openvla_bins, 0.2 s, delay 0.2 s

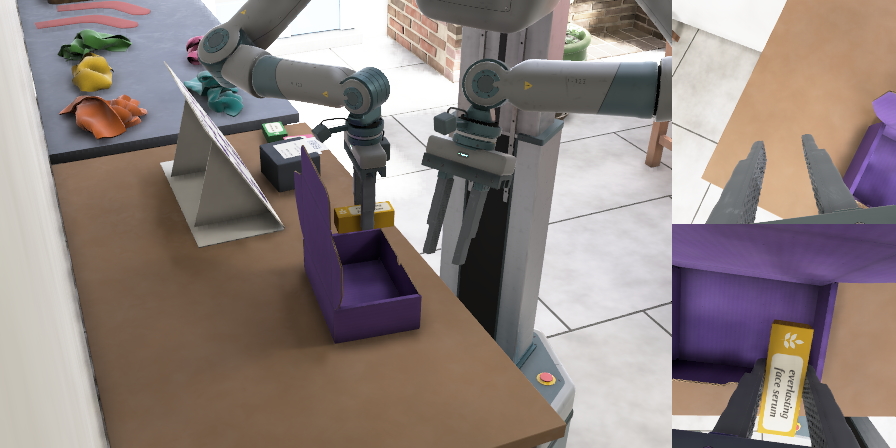R 53 -14 1590, 1 85 53, -24 -51 82, 37. L 166 41 1269, -22 95 23, -79 -31 53, 40. Base. Camera 959, -1 -85 -52

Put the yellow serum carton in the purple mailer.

128 150 98 128 128 128 69 128 128 128 128 128 128 80 128 128 128
